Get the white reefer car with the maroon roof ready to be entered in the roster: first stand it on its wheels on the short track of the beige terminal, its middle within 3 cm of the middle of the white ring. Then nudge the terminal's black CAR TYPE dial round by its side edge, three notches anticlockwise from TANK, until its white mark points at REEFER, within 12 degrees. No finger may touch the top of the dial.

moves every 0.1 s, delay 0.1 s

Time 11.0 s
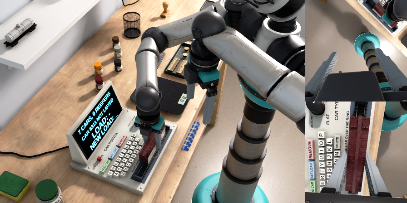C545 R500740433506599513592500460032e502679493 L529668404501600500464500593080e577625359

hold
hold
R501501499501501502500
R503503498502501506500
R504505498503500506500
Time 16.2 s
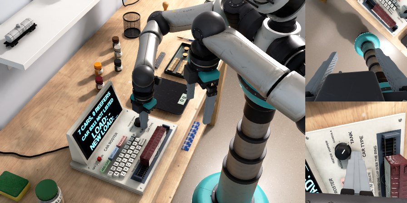C545 R492748459500600501577501437000e506683525 L529668404501600500464500593080e577625359

hold
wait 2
R499500501
R499500502500498499500
R499500503500494500500
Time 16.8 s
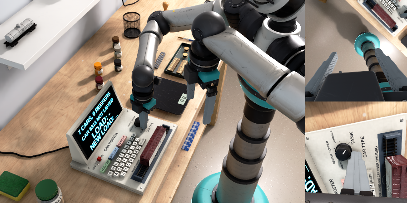C545 R492748459500600500578500437000e506683525 L529668404501600500464500593080e577625359

R500500503500490500500
R501500505500485500500
R501500506501482501500
R501500506501482501500
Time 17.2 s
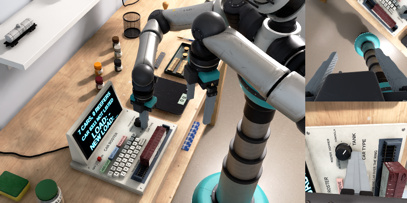C545 R493748460501600499588499452000e506683526 L529668404501600500464500593080e577625359

R500500506500482501500
R499500506500481500500
R498500506501481500500
R498500506501482501500
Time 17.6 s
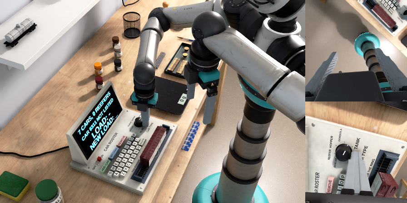C545 R494748462501600500598499478000e507682528 L529668404501600500464500593080e577625359

R498500506500482501500
R497500507500481501500
R497500506500481501500
R496500505500482501500
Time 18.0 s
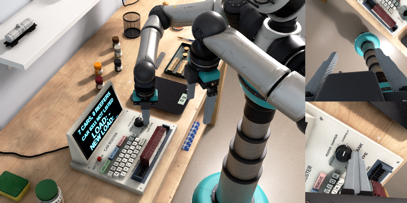C545 R494748464501600500600499506000e507680530 L529668404501600500464500593080e577625359

R496500505500482501500
R496500506500482502500
R495500505500481502500
R495500504500481501500
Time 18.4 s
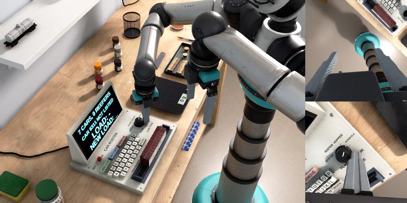C545 R494748467501600500594499533000e507679532 L529668404501600500464500593080e577625359

R495500504500482501500
R494500504500482501500
R494500503500481501500
R494500503499481501500
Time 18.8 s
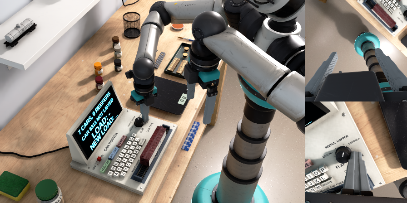C545 R493748469501600501581499558000e508678533 L529668404501600500464500593080e577625359

R494500503499482501500
R494500502500482501500
R494500501500481501500
R493500501499481501500
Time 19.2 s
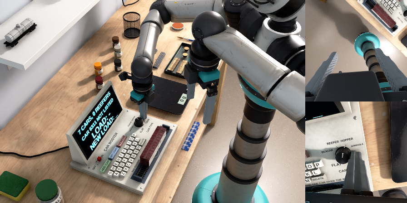C545 R491748470501600501559499580000e508677534 L529668404501600500464500593080e577625359

R493500501499482501500
R493500500499482501500
R494499500500481500500
R494499500500481501500
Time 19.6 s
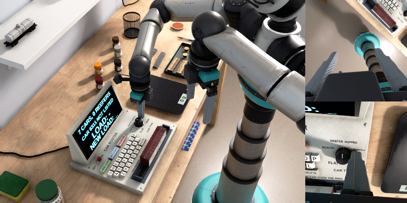C545 R489748471500600500538499592000e508676535 L529668404501600500464500593080e577625359

R494500499499481501500
R494500498499482501500
R494500498499484500500
R495500498499487500500
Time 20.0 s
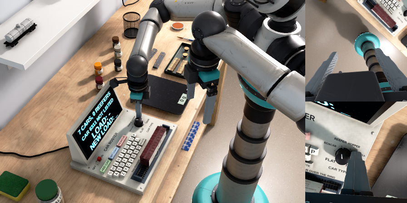C545 R487748471500600501512499599000e507676534 L529668404501600500464500593080e577625359

R498500498499492500500
R499500498500496501500
hold
hold
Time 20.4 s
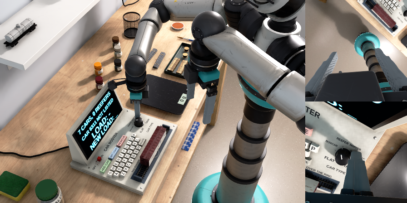C545 R486748471500600501502499600000e507675534 L529668404501600500464500593080e577625359

R500498503
R500494505499500500500
R500484505
R501473503500500500540
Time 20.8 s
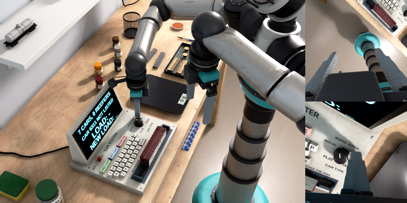C545 R486746473500600500501500600000e508675536 L529668404501600500464500593080e577625359

R504463500500500500540
R508460499500500500540
R509461498500500500540
R509467498501500499540
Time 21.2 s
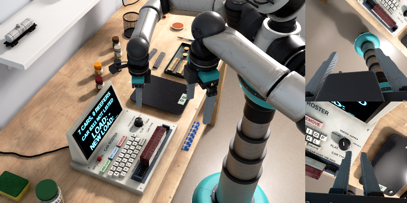C545 R489730473499600500501500600023e508669538 L529668404501600500464500593080e577625359

R506476498501500499540
R504485499500500500540
R502494500500500500535
hold
